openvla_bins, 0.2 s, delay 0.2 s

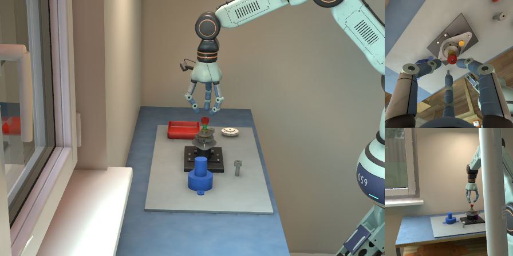R 38 -58 1924, -3 94 34, 95 -8 32, 36, tips 0 -26 147, 22 13 146, -23 13 146. Base. Camera 781, 3 -94 -34

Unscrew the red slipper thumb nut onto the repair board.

128 128 129 127 131 129 65 128 128 128 128 128 128 128 128 128 128 128 128
